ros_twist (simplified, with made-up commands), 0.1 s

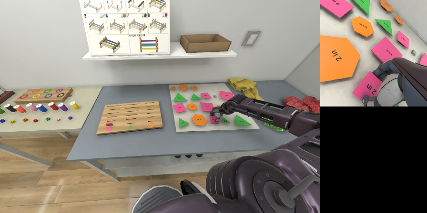R 307 -515 26, -23 11 -97, 86 -43 -25, 27, tips 13 21 104, 20 61 105, 5 60 104, -8 34 54, -18 33 48. Base. Head -28 47. Camera 120 -41 561, 60 -32 -73, -47 -88 0

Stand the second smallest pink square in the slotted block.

twist: {linear: {x: 0.000, y: 0.000, z: 0.000}, angular: {x: 0.00, y: 0.00, z: 0.00}}
gripper: {position: 0.028}
thumb: {thumb_x: -0.008, thumb_y: -0.074, thumb_z: 0.015}
index: {index_x: 0.001, index_y: 0.031, index_z: 0.001}
middle: {middle_x: 0.000, middle_y: 0.018, middle_z: 0.013}
ring: {ring_x: 0.000, ring_y: 0.000, ring_z: 0.033}
little: {little_x: -0.010, little_y: 0.000, little_z: 0.025}
cmd_vel: {linear: {x: 0.000, y: 0.000}, angular: {z: 0.00}}
head: {pan: 0.00, tilt: 0.00}
